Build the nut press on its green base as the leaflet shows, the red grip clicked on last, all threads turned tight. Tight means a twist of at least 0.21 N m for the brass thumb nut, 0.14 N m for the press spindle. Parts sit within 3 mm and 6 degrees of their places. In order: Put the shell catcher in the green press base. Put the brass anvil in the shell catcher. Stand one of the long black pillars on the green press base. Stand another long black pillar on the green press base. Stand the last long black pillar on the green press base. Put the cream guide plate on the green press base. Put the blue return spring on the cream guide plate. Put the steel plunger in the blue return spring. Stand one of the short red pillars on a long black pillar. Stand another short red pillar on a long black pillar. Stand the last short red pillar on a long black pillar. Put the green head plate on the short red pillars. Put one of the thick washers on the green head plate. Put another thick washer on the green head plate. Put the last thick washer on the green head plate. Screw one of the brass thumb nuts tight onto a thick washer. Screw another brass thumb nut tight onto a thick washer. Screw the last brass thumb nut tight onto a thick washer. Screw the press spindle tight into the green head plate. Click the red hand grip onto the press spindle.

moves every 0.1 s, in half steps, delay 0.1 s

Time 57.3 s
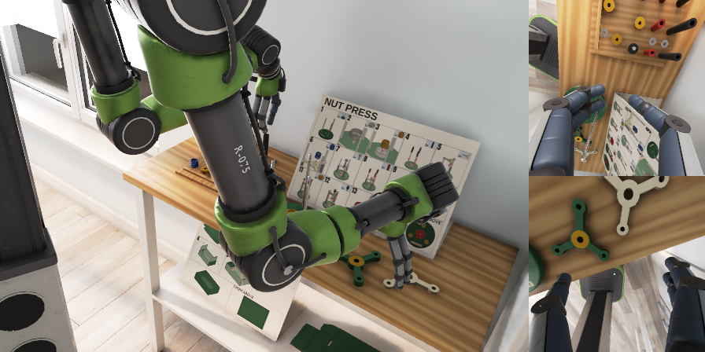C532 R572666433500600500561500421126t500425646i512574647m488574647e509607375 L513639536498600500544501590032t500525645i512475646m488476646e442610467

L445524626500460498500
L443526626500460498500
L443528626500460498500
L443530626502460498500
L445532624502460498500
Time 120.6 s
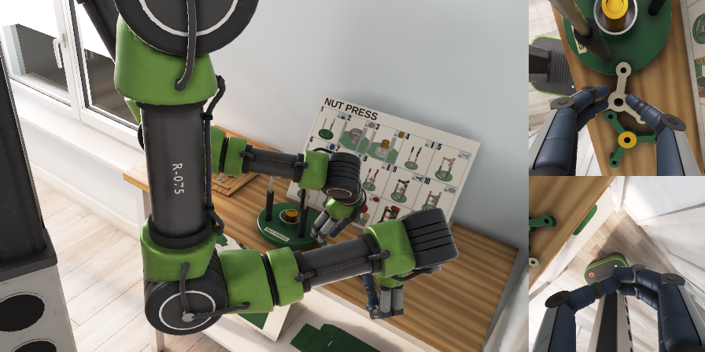C532 R562661396500600500524500403000t500496628i512503630m488505630e482611360 L553676464481596519582505557026t500523646i512480647m488479647e464604452

L499478496
hold
hold
hold
hold
L495512503
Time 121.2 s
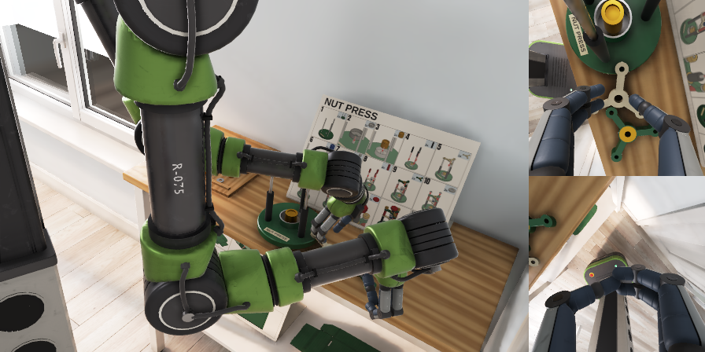C532 R562661396500600500524500403000t500496628i512503630m488505630e482611360 L553673463483596523583502555034t500526646i512475647m488475647e463605451

L493524505502500500500
L490536508502500498500
L490540508
L490540510
L490538510
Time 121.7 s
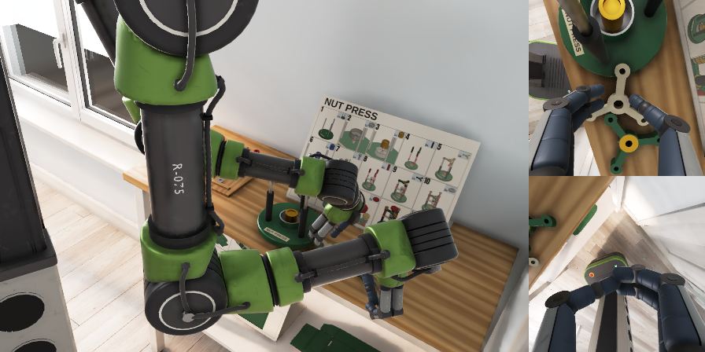C532 R562661396500600501524500403000t500496628i512503630m488505630e482611360 L552678464483596524583501555034t500526646i512475647m488475647e463605451

L492532509
L493526507
L495518505
hold
hold
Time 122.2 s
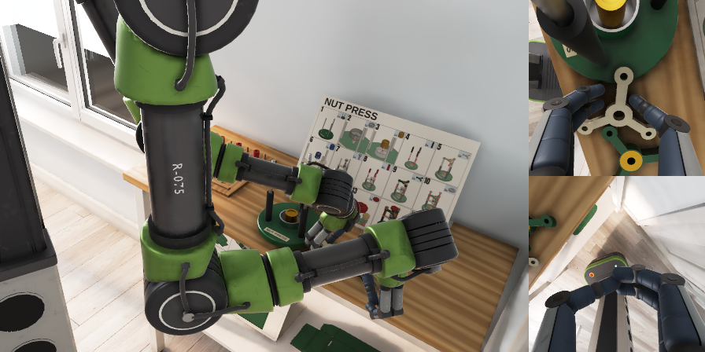C532 R562661396500600501524500403000t500496628i512503630m488505630e482611360 L551684466483596524583501555034t500526646i512475647m488475647e464605452

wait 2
Lt500494500i500505500m500506500
hold
Lt500494500i500505500
Lt500494500i500505500m500506500
Lt500497500i500505500m500506500
